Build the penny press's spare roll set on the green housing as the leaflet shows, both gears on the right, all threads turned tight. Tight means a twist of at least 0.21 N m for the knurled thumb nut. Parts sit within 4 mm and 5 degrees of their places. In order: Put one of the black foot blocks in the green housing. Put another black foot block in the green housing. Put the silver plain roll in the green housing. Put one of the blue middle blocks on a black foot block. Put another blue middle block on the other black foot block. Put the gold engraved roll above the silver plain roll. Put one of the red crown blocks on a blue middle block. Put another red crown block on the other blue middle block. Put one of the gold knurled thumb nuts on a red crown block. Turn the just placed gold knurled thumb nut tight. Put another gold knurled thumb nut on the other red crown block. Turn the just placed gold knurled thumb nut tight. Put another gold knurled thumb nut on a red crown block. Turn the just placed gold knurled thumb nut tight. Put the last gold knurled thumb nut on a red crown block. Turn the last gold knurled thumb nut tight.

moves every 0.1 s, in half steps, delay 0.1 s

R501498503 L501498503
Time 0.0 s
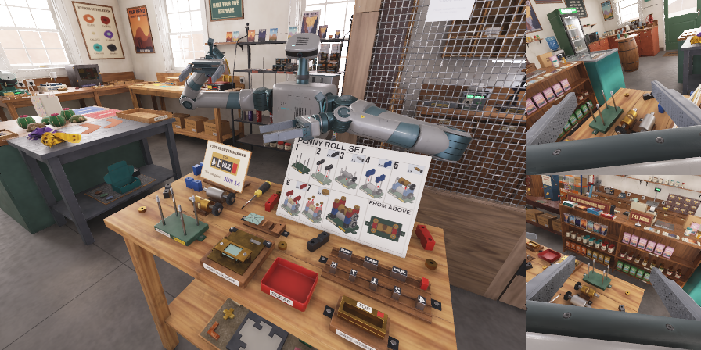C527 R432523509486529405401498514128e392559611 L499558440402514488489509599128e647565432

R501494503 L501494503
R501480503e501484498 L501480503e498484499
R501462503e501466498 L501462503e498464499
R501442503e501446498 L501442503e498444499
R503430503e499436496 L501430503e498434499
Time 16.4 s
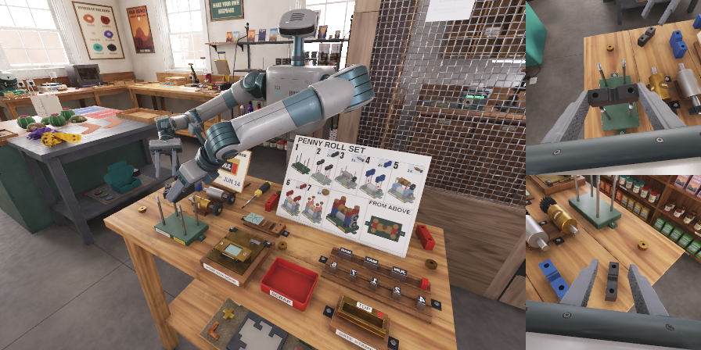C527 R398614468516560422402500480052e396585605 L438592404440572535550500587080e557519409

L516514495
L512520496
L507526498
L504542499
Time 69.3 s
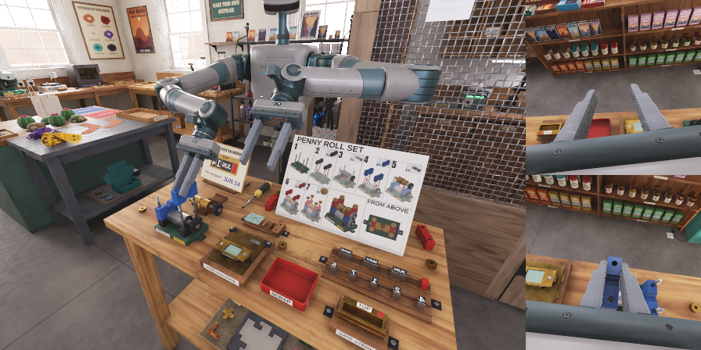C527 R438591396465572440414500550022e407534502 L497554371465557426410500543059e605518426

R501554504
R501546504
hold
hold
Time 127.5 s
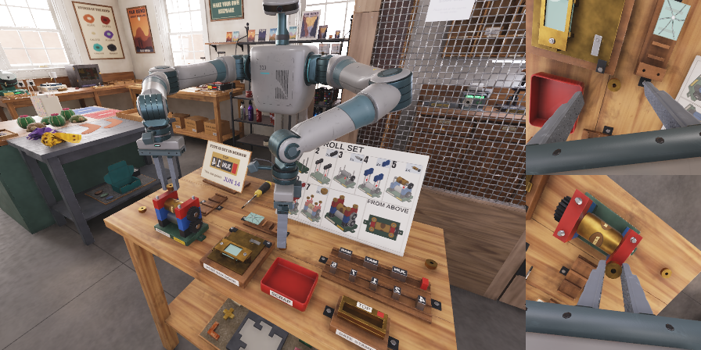C527 R423599421500600501404500527026e403522503 L514616386500600500511501599104e588522422

R501498503500654500500
R501498503499656502500
R499498502499656502500
R499498502500656500500e506496496
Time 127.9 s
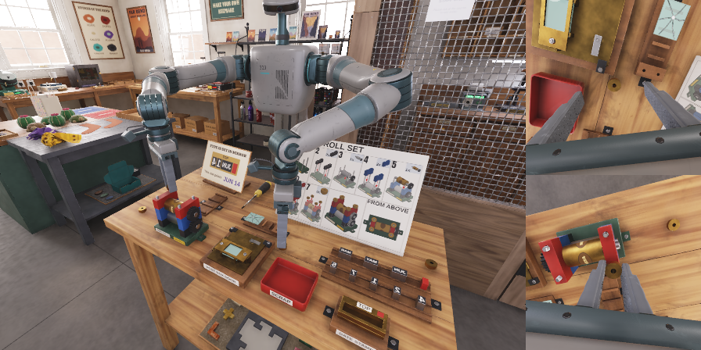C527 R423599421501600500455500589026e402522503 L514617386500600500511500599104e588522422

R499498502500654500500
R499498502500654500500
R499498502500654500500
R499498502500648500500
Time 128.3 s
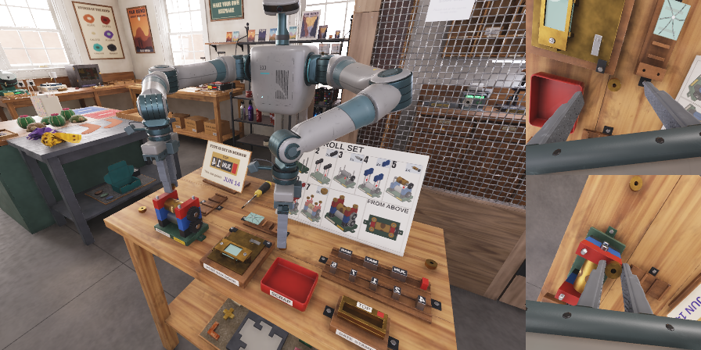C527 R423600420500600500536500593026e402521503 L514617386500600500511500599104e588522422

R501498503500610500500
hold
hold
hold
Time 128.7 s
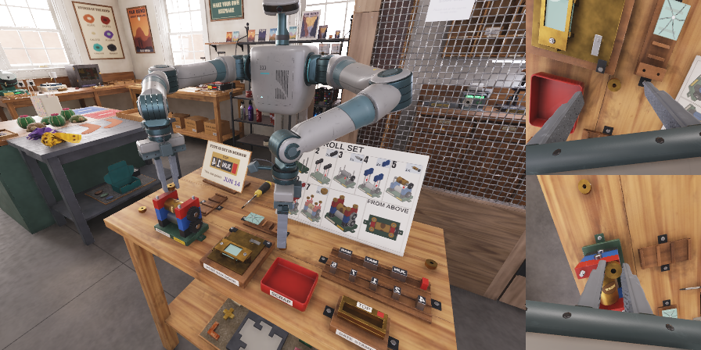C527 R423600420500600499581500559026e402521503 L514617386500600500511500599104e588522422

hold
hold
R501498504500492500510
R501498504500478500500
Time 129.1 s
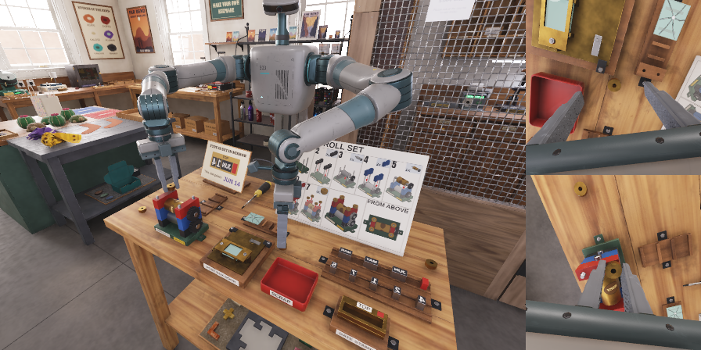C527 R423600420500600499581500558026e402521503 L514617386500600500511500599104e588522422

R501498504500438500500
R499498504500398500500
R499498504500368500500
R499498504500354500500
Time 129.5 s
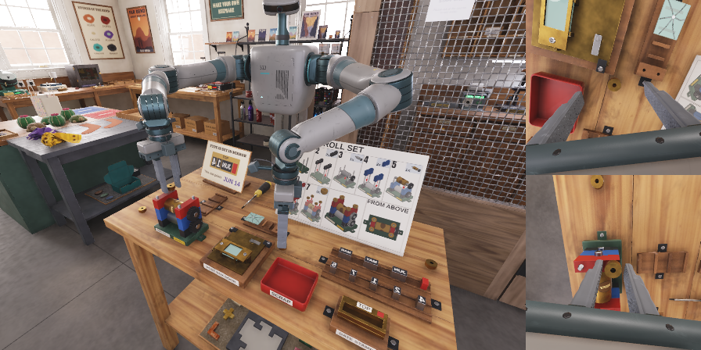C527 R423600420500600500549500587036e402521503 L514617386500600500511500599104e588522422

R499498504500348500500
R499498504500346500500
R499498504500344500500
R499498502498346499500
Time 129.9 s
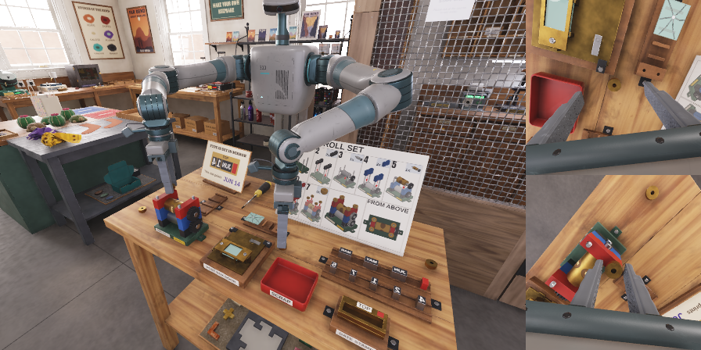C527 R423600420500600500470500595036e403522503 L514617386500600500511500599104e588522422

R499498502498346499500
R499498504498346499500
R501498504500344500500
R501498504500344500500
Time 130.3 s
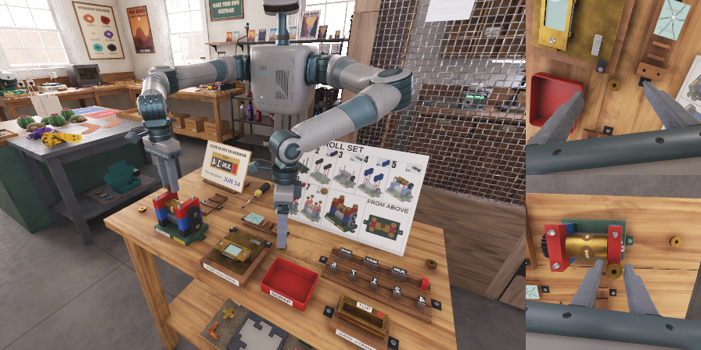C527 R423600420500600500409500542036e403522503 L514617386500600500511500599104e588522422

R501498504500346500500
R499498504500346500500
R499498504500346500500
R499498504500346500500
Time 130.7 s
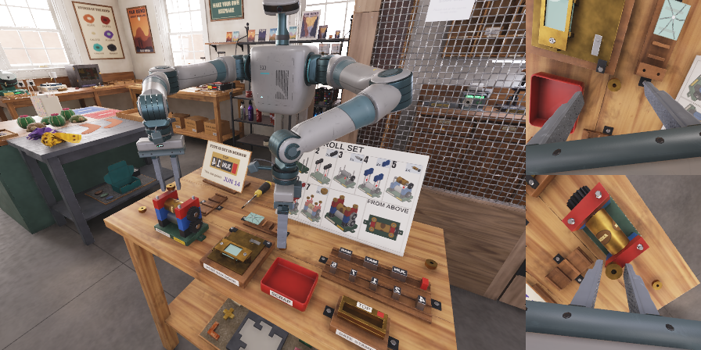C527 R423600420500600501408500461036e403522503 L514617386500600500511500599104e588522422

R501498504500346500500
R501498504500344500500
R499498504501344498500
R499498502501344498500
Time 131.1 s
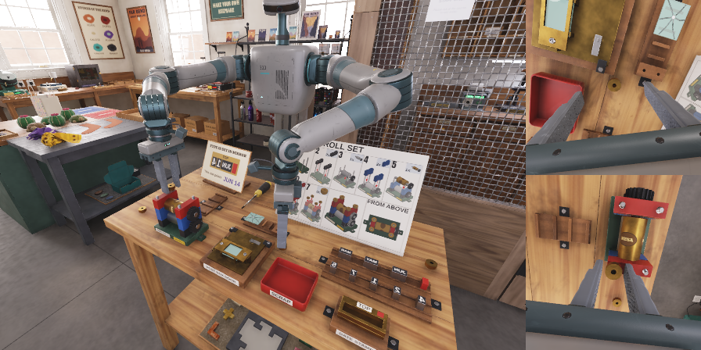C527 R423600421499600500468500405036e403522503 L514617386500600500511500599104e588522422

R499498502501346498500
R501498503500346500500
R501498504498346499500
R501498504498346499500
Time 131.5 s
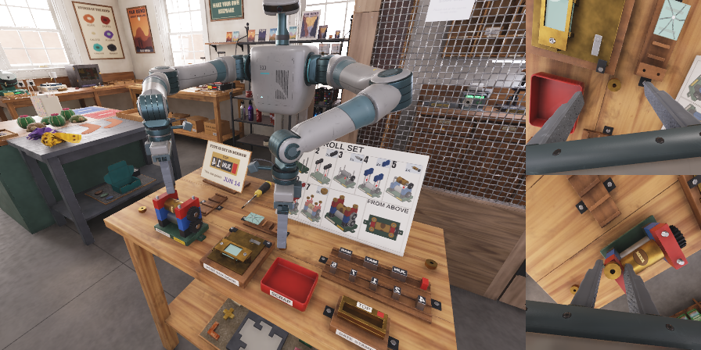C527 R423600420500600500548500412036e403522503 L514617386500600500511500599104e588522422

R499498504500346500500
R499498504500352500500
R499498504500392500500
R499498504500436500500
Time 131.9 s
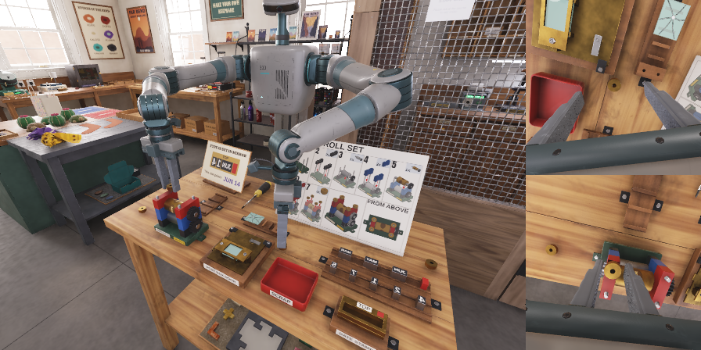C527 R423600420500600500596500472036e403522503 L514617386500600500511500599104e588522422

hold
hold
hold
hold
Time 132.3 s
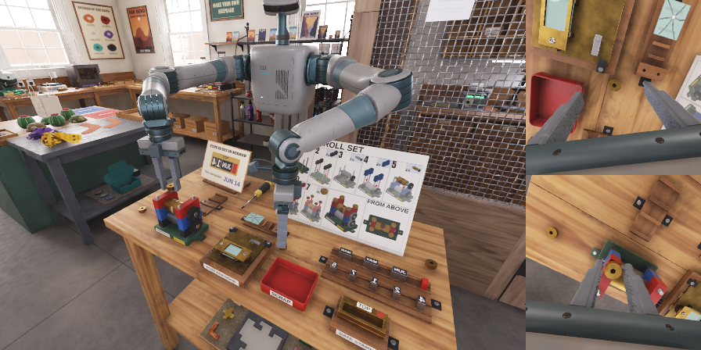C527 R423600420500600500599500483036e403522503 L514617386500600500511500599104e588522422

R499498502500508500464
R499498502500524500500
R501498504500562500500
R501498503500602500500
R501498504500632500500e508496494
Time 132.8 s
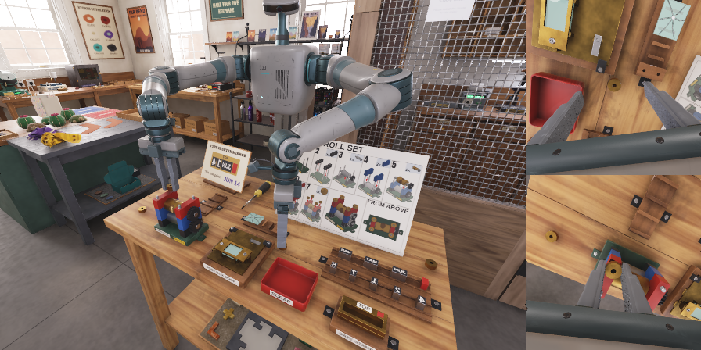C527 R423600420500600500594500466026e403522503 L514616386500600500511501599104e588522422

R501498504500648500500
R501498503500652500500
R501498503500654500500
R501498503500654500500
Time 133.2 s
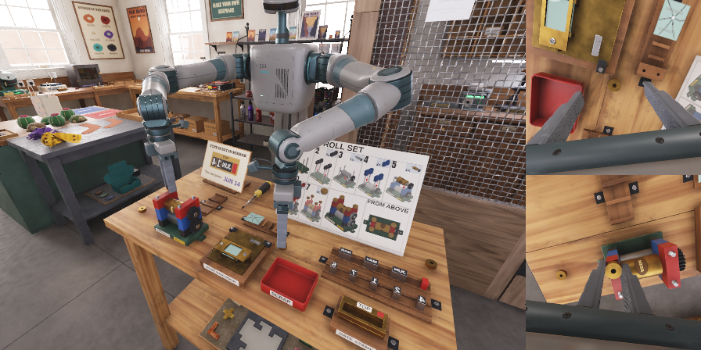C527 R423600420500600500543500410026e403521503 L514616386500600500511500599104e587521422

R501498503500654500500
R501498503500654500500
R501498503500656500500
R501498503500656500500
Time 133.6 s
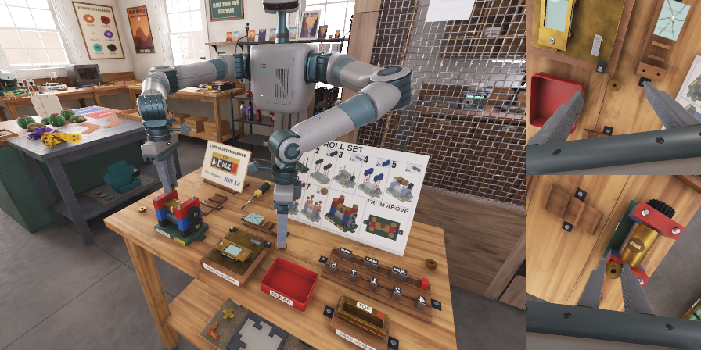C527 R423600421500600500463500407026e403522503 L514616386500600500511501599104e587521422

R501498503500656500500
R501498503500654500500
R501498503500654500500
R501498503500654500500
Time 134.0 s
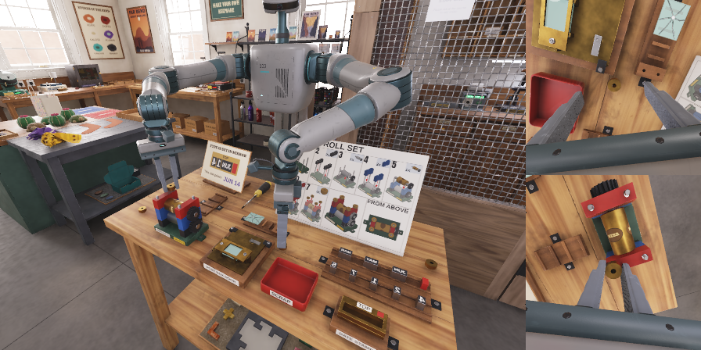C527 R423600421500600500406500466026e403522503 L514616386500600500511500599104e587521422

R501498503500656500500
R501498503500656500500
R501498503500656500500
R501498503500654500500e510500491
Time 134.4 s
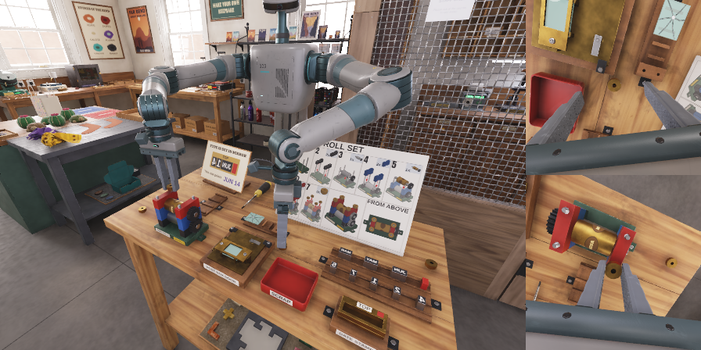C527 R423600421500600500412500547026e403522503 L514616386500600500511500599104e587521422

R501498503500654500500
R501498503500654500500
R501498503500654500500
R501498503500654500500
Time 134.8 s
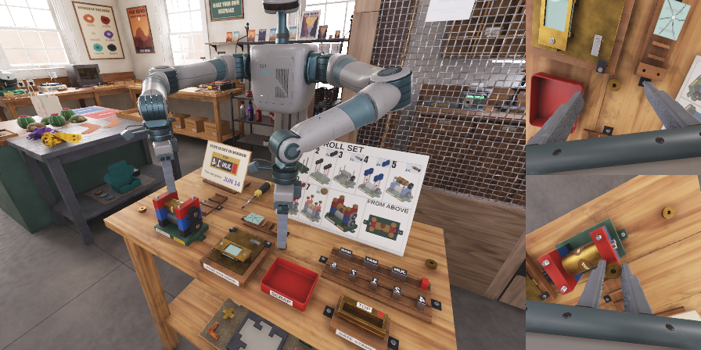C527 R423600421500600500475500597026e403522503 L514617386500600500511500599104e588521422

R501498503500656500500
R501498503500656500500
R501498503500648500500
R501498503500608500500
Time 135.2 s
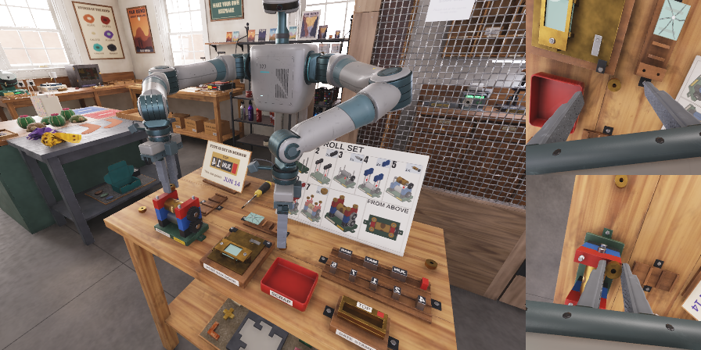C527 R423600420500600500555500584026e403522503 L514616386500600500511500599104e588521422

R501498503500564500500
hold
hold
hold
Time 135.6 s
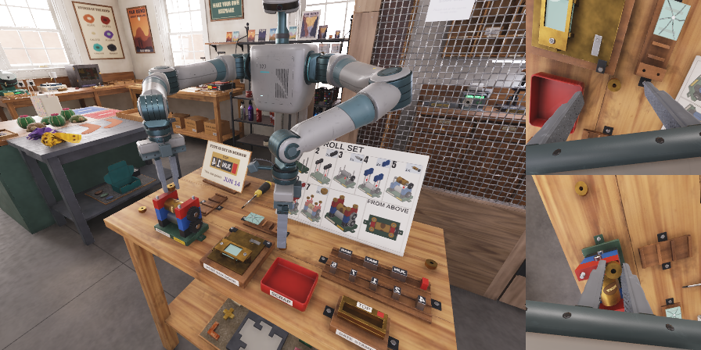C527 R423600420500600500581500558026e403522503 L514616386500600500511500599104e588521422

hold
R501498503500490500510
R501498503500476500500
R499498504500436500500
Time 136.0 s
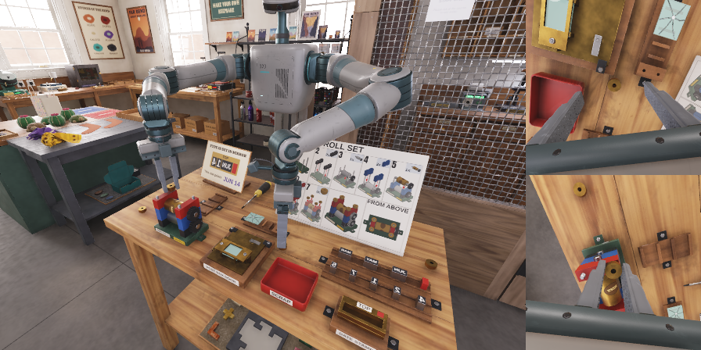C527 R423600420500600500581500559036e403522503 L514616386500600500511500599104e588521422

R498498506500398500500
R498498506500368500500
R499498504498354499500
R499498504498348499500
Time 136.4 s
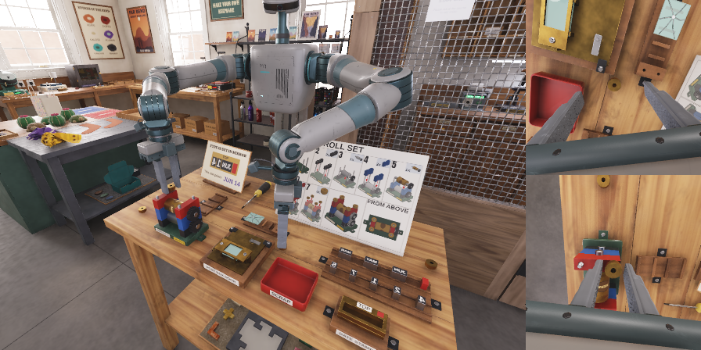C527 R423600420500600500549500587036e403522503 L514617386500600500511500599104e588521422

R499498504500346500500
R499498504500344500500
R499498502500344500500
R499496502500344500500
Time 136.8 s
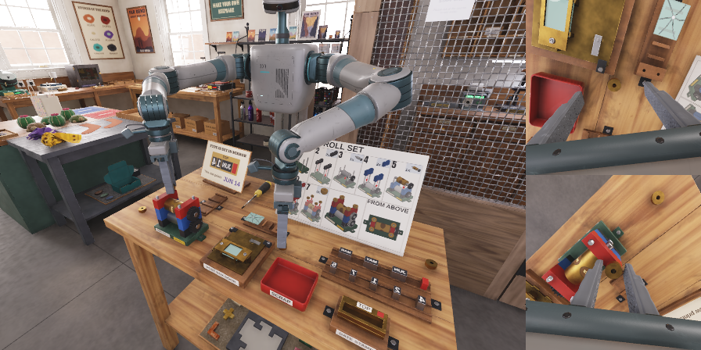C527 R423600420500600500460500592036e403522503 L514617386500600500511500599104e588521422

R501496504500346500500
R501496504500346500500
R501498504500346500500
R499498504500346500500
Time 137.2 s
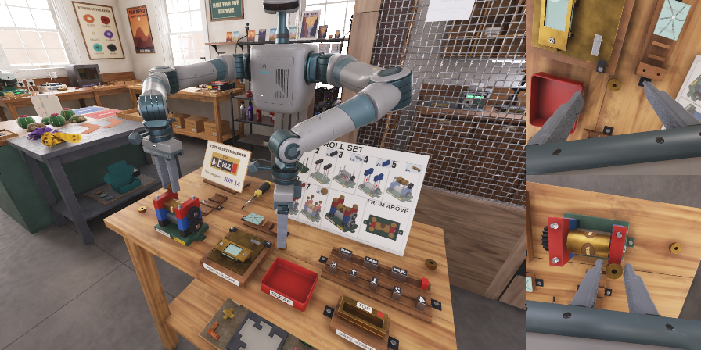C527 R423600420500600501405500532036e403522503 L514617386500600500511500599104e588521422

R499498504500346500500
R499498504501346498500
R499498504501344498500
R499498504501344498500
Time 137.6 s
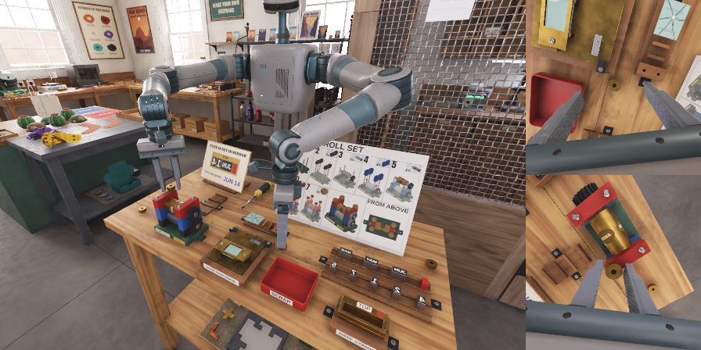C527 R423600420500600501413500452036e403522503 L514617386500600500511500599104e588521422

R501498504498344499500
R501498504498346499500
R499498504498346499500
R499498502500346500500
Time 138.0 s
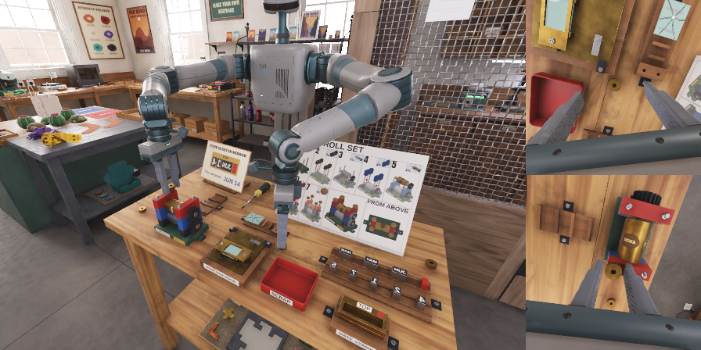C527 R423600421500600500478500403036e403522503 L514617386500600500511500599104e588521422

R499498502500346500500
R501498503500346500500
R499498504500346500500
R499498504500346500500
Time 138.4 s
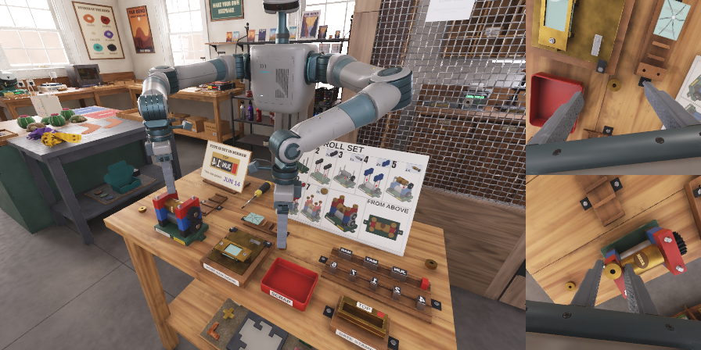C527 R423600420500600500557500418036e403522503 L514617386500600500511500599104e588521422

R499498504500352500500
R499498504500390500500
hold
hold
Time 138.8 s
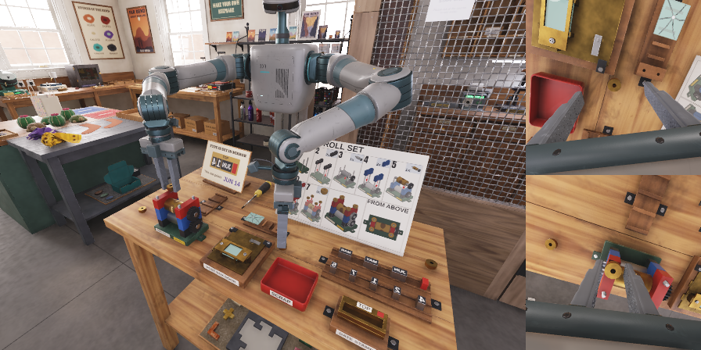C527 R423600420500600500597500477036e403522503 L514617386500600500511500599104e588521422

hold
hold
hold
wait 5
R499498504500508500464
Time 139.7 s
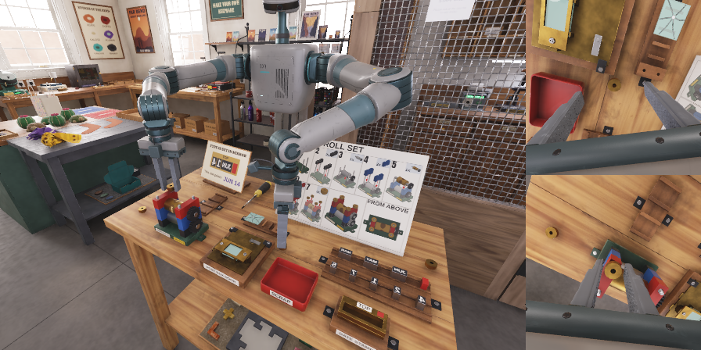C527 R423600420500600500598500483036e403522503 L514617386500600500511500599104e588521422

R499498504500522500500
R501498504500560500500
R501498504500602500500
R501498504500632500500
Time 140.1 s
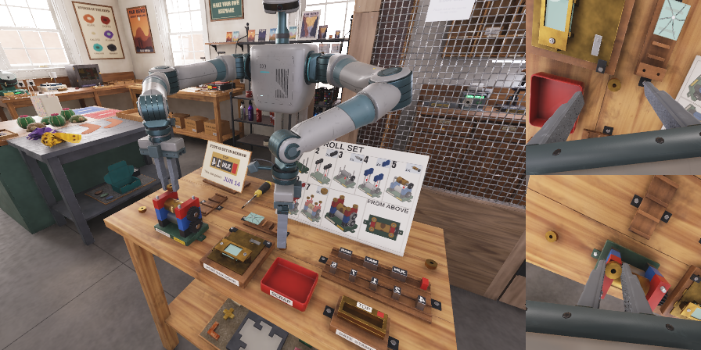C527 R423600420500600500594500466026e403522503 L514617386500600500511500599104e588521422

R501498504500648500500
R501498504500652500500
R501498504500654500500
R501498504500654500500
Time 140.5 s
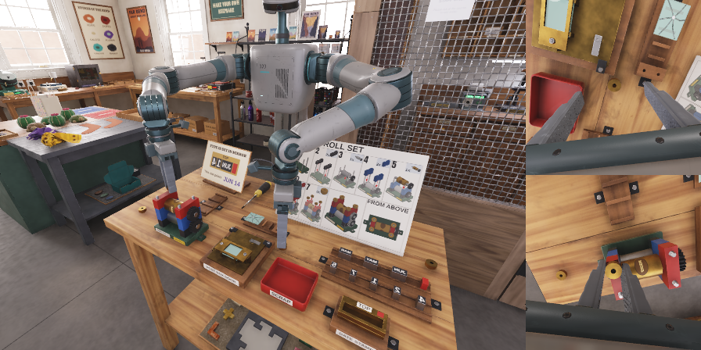C527 R423600420500600500543500410026e403522503 L514617386500600500511500599104e588521422

R501498504500654500500e506498496
R501498504500656500500
R501498504500656500500
R501498504500656500500
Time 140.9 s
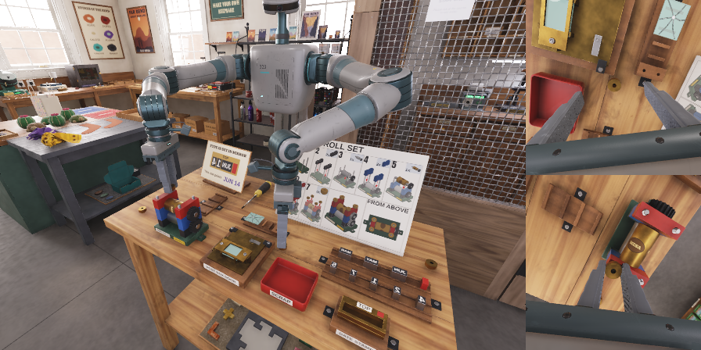C527 R423600421500600500463500407026e402522503 L514617386500600500511500599104e588522422

R501498504500654500500
R501498504500654500500
R501498504500654500500
R501498504500656500500
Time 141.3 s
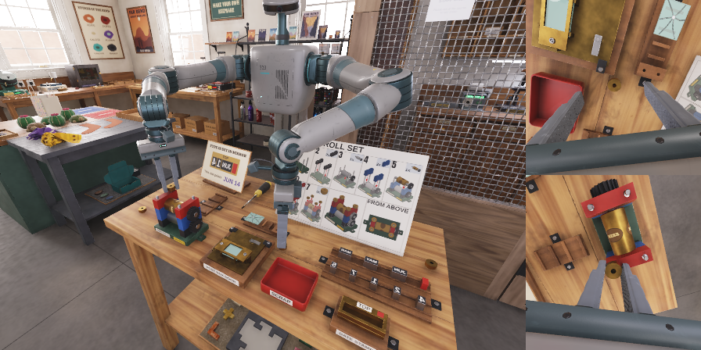C527 R423600421500600500406500465026e402522503 L514617386500600500511500599104e588522422

R499498504500656500500
R499498504500656500500
R499498504500654500500
R499498504500654500500
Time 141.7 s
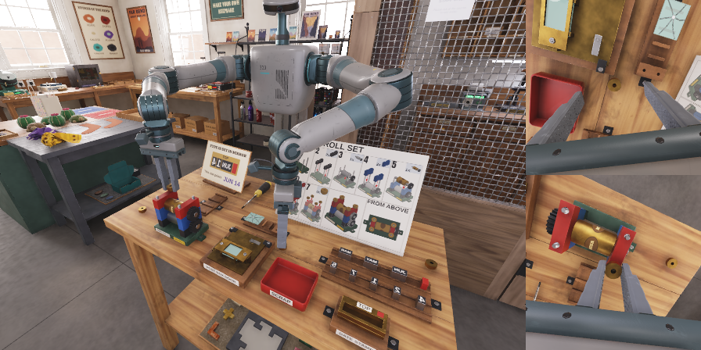C527 R423600421500600500412500547026e402522503 L514617386500600500511500599104e588522422

R499498504501654498500
R499498504501656498500
R499498504500656500500
R499498504500656500500
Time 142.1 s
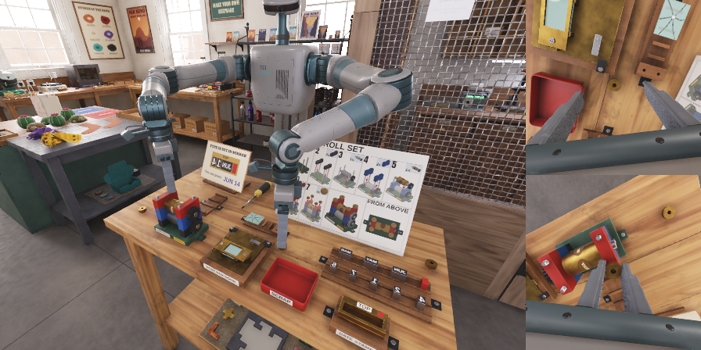C527 R423600421500600500475500597026e402522503 L514617386500600500511500599104e588522422

R499498504500654500500
R499498504500654500500
R499498504500646500500
R499498504500608500500
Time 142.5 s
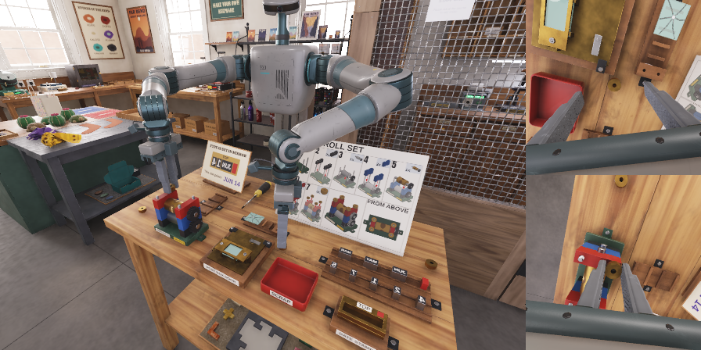C527 R423600420500600500555500584026e402522504 L514617386500600500511500599104e588522422

R499498504500564500500
hold
hold
hold
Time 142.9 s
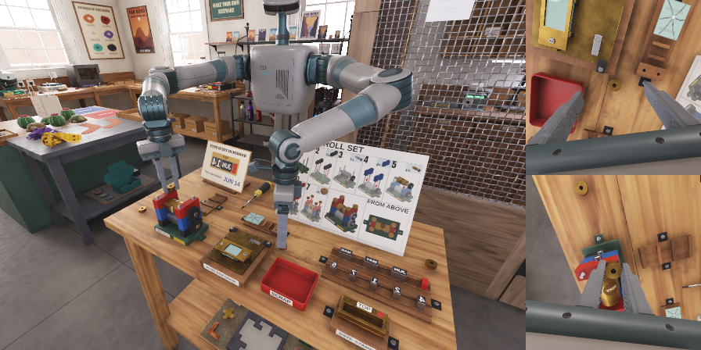C527 R423600420500600500581500558026e402523504 L514617386500600500511500599104e588522422

hold
R499498504500486500510
R499498504500468500500
R499498504500428500500
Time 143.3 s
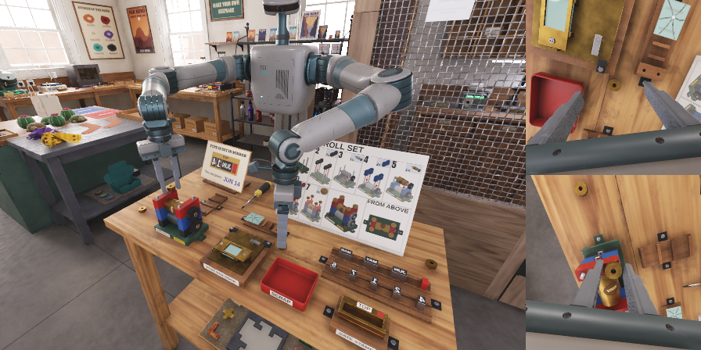C527 R423600420500600500578500562036e402523504 L514617386500600500511500599104e588522422

R501498504500392500500
R501498504500364500500
R501498504500352500500
R501498504500348500500
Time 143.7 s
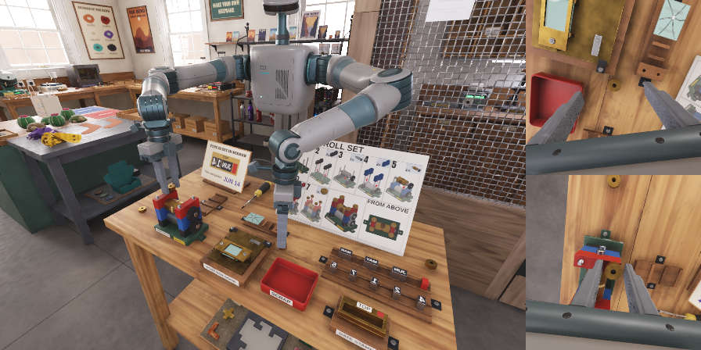C527 R423600421500600500526500596036e402523504 L514617386500600500511500599104e588522422

R501498504500346500500
R501498504498346499500
R499498502498344499500
R499498504498346499500
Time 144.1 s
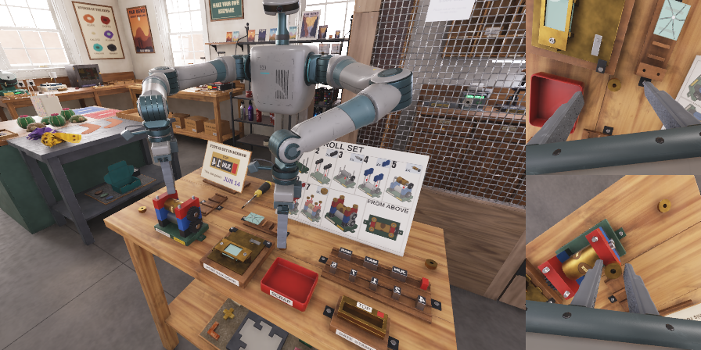C527 R423600421500600500447500585036e402523504 L514617386500600500511500599104e588522422

R499498504500346500500
R499498504500346500500
R499498502500344500500
R499498502500344500500
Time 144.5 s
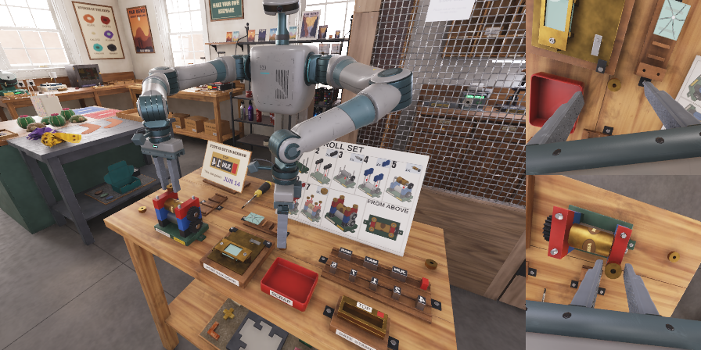C527 R423600421500600500402500517036e403523503 L514617386500600500511500599104e588522422

R501498504500344500500
R501498504500346500500
R501498504500346500500
R499496504500346500500
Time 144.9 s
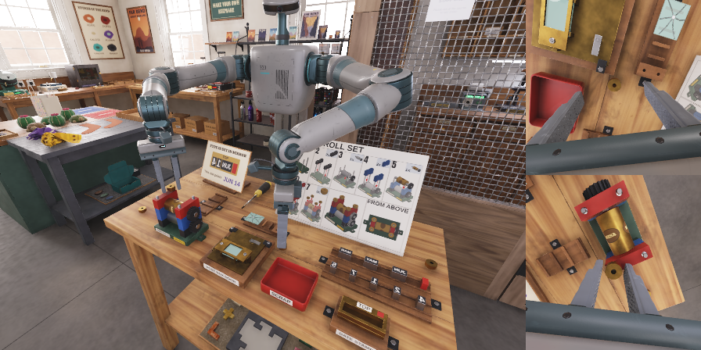C527 R423600421500600501421500439036e403523503 L514617386500600500511500599104e588522422

R499498504500346500500
R499498504500346500500
R499498504501346498500
R499498504501346498500
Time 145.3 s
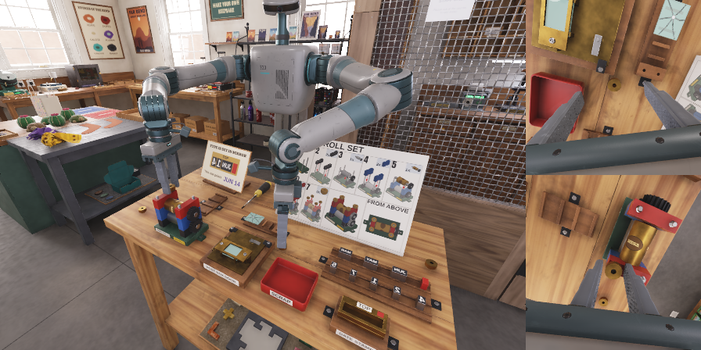C527 R423600421499600500492500400036e403523503 L514617386500600500511500599104e588522422

R499498504501352498500
R501498504500390500500
hold
hold
